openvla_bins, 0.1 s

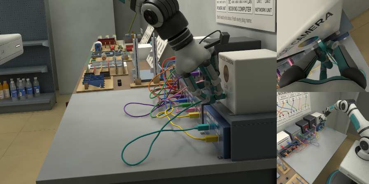R 196 1 960, 57 79 23, -82 57 7, 32, tips 0 28 100, 14 2 147, 10 20 148, -10 20 148, -14 2 148. Base. Camera 379, -7 -97 -23

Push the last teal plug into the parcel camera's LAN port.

128 128 128 128 128 128 22 128 128 128 128 128 128 128 128 128 128 128 128 128 128 128 128 128 128
